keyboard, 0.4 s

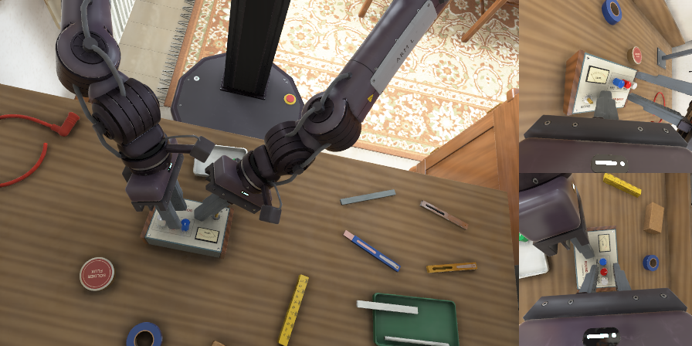R -48 622 161, 28 87 -41, -15 -38 -91, 28. L -6 664 175, -62 71 -33, -78 -60 17, 0. Camera 1517, 14 92 36, 99 -15 0

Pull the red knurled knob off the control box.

R> a2 f4 w4 L> d3 f1 w3 z5
